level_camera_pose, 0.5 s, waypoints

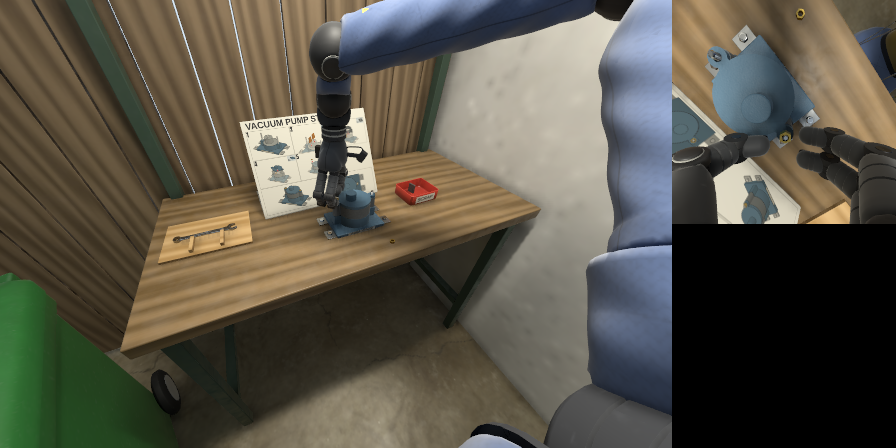R -8 378 575, -1 100 0, -35 0 -94, 31, tips 0 -28 159, 15 26 160, -15 26 160. Base. Head -13 39. Camera 473, 0 63 77, 100 0 0
R498594394499600500465500406031t500500500i500500500m500500500 B500500500 E500500

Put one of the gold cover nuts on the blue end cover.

R498594393499600500518500402031
